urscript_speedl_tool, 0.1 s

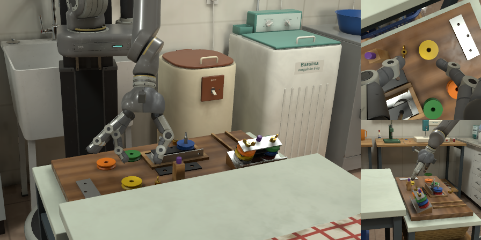R -86 546 1118, -1 88 -47, -100 0 2, 61, tips 0 -43 176, 30 124 157, 0 41 178, -30 124 157. Camera 1439, 1 37 93, 100 -3 0

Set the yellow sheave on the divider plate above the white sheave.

speedl(in_tool([0.065, 0.052, 0.061, -0.06, -0.01, 0.16]), a=5)
rq_move(152)
set_thumb([0.000, 0.000, 0.000])
set_index([0.000, 0.000, 0.000])
set_middle([0.000, 0.000, 0.000])
set_ring([0.000, 0.000, 0.000])
